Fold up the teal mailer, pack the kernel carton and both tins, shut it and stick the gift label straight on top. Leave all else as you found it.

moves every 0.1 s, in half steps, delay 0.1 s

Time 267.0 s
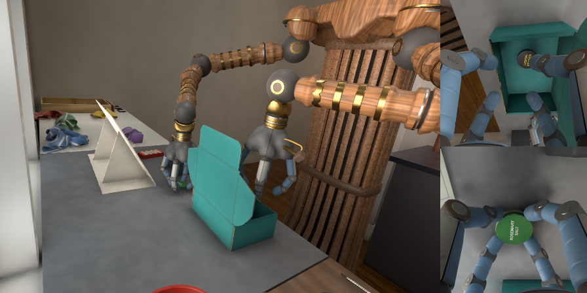C517 R475610477500600500598500479050t500467678i534500679m500537678r465500679e478498572 L541574414498599513467511406068t500543679i544500679m500456679r456500679e636503359

R500486500 L528452426540532506500
R500472502 L528454428540534506500
R504458504e494474502 L528454428540534506500e516502500
R516442512e492464512 L528454428540532506500e498498500
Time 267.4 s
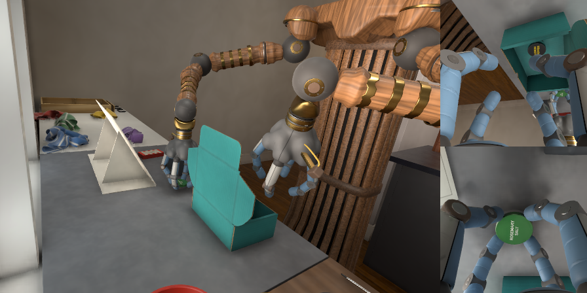C517 R474607476500600500598500479050t500467678i534500679m500537678r465500679e478496573 L547563399501591542444535425068t500543679i544500679m500456679r456500679e651504357

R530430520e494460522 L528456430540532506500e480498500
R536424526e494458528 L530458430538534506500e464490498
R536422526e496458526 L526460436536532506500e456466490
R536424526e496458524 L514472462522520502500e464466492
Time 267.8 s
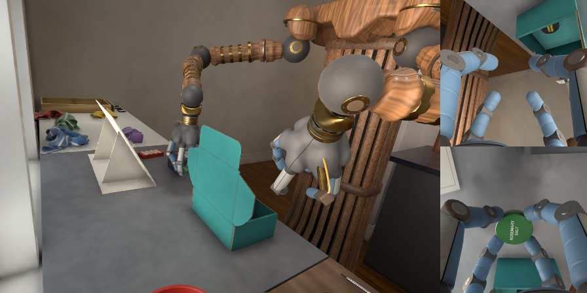C517 R479595479500600500598500479050t500467678i534500679m500537678r465500679e476487579 L553554385508577563428549450068t500543679i544500679m500456679r456500679e650503357

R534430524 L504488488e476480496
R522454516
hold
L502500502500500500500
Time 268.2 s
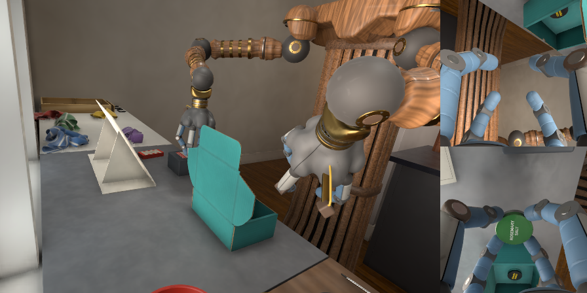C517 R486579484499600500598500479049t500467678i534500679m500536678r465500679e476479584 L555549378515568572422553466068t500543679i544500679m500456679r456500679e646498356

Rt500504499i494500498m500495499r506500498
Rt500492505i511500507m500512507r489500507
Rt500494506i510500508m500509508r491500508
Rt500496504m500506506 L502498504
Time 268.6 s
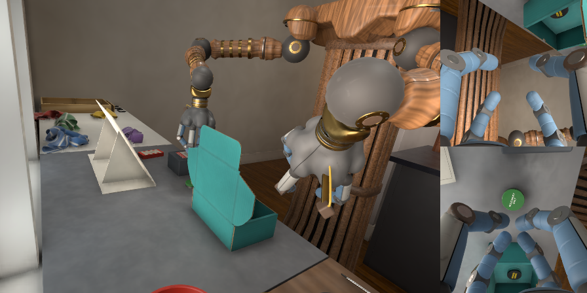C517 R486579484500600500598500479023t500478674i517500672m500520672r482500671e476479584 L555549378515568572422553466068t500543679i544500679m500456679r456500679e646499356

Ri502500502m500499502
Ri498500499m500499499r501500499
R500510502t500497500i502500499m500503499r497500499
R500524500t500487500i513500500m500513500r487500500
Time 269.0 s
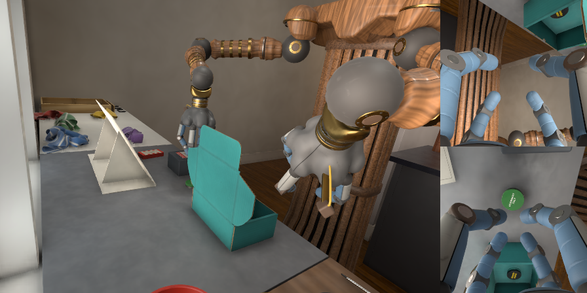C517 R486579484500600500598500479036t500473679i526500679m500528679r473500679e476479584 L555549378515568572422553466068t500543679i544500679m500456679r456500679e646499356

R500532500t500479500i522500501m500520501r479500501
R500532500t500482500i521500501m500518501r481500501
R502532502t500489500
R502530502
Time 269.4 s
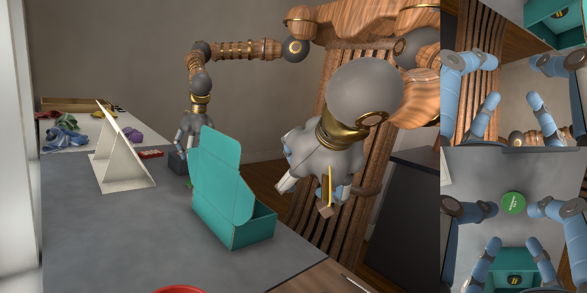C517 R486586484500600500598500479071t500454679i544500679m500545679r456500679e476483583 L555549378515568572422553466068t500543679i544500679m500456679r456500679e646499356

R500530502
R500532502
R500532502e502518488
R500532500e502518488
